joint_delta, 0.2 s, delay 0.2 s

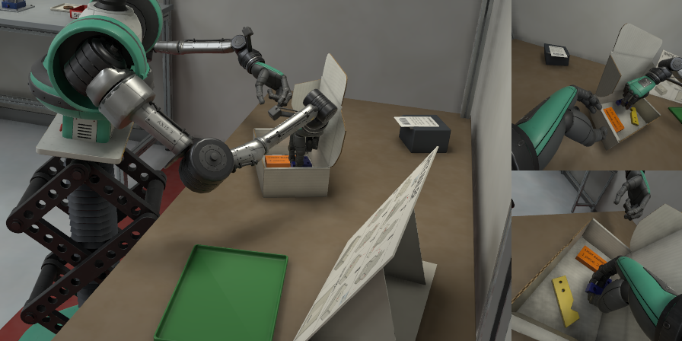R joints 55 20 -47 82 75 -83 -51, 498 -1 50, -3 -2 -100, -8 100 -1, 13, tips 15 31 124, 24 58 125, 6 59 125, -10 42 56, -22 41 51. L joints -6 61 9 117 104 -49 19, 441 215 140, -11 -81 -57, -99 11 4, 35, tips 15 -22 124, 24 -72 126, 6 -72 126, -10 -40 66, -21 -39 60. Torso joints 240. Base. Camera 294 -1463 748, 6 90 -44, 100 -5 4

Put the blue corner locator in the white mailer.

R475497491479488531470487t502520493i498490496m499490496r500500501l500500501 L500500500500500500500501t500500500m501500500r500500500l501500499
